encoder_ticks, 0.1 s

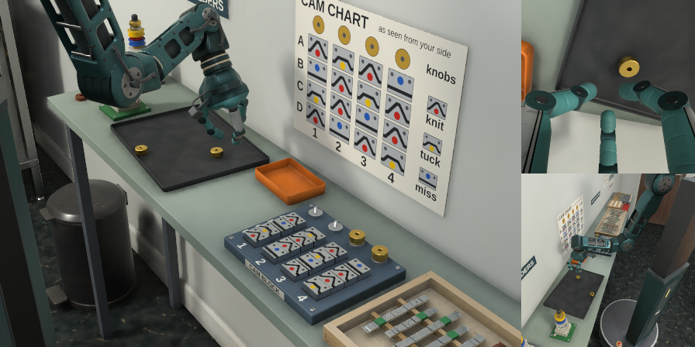R joints -64 13 89 -32 -109 -61, 299 336 65, 8 25 -97, -51 84 17, 30, tips 0 -24 153, 20 12 153, -20 12 152. Torso joints 790. Base. Camera 462 -976 729, -7 86 -50, 100 7 -1
1319,2200,3055,1683,812,1355,30,0,-24,153,20,12,153,-20,12,152,790,0,0,2048

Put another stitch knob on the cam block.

1267,2234,2971,1631,833,1228,31,0,-24,153,20,12,153,-20,12,152,790,0,0,2048
